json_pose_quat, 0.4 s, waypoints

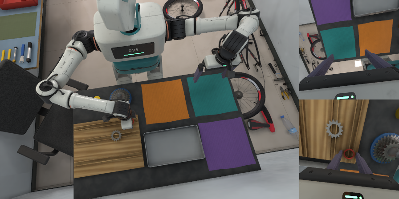R 440 -82 25, 0 0 -100, -100 -1 0, 55. L 329 339 218, 0 0 -100, 0 -100 0, 128. Base. Camera 635 23 939, -32 2 -95, 15 99 -3
{"right": {"position": [0.440, -0.082, 0.025], "rotation": [0.000, -0.711, 0.703, 0.002], "gripper": 0.055}, "left": {"position": [0.329, 0.339, 0.218], "rotation": [0.000, 1.000, 0.000, 0.000], "gripper": 0.128}, "base": [0.000, 0.000, 0.000]}

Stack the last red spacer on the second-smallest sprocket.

{"right": {"position": [0.440, -0.082, 0.026], "gripper": 0.033}}
